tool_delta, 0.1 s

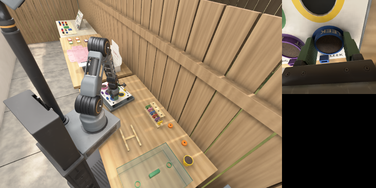R -182 817 849, 0 100 0, 65 0 -76, 56. Base. Camera 1691, 4 67 74, 100 -6 0

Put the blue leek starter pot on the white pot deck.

R500500500500500500516 B500500500
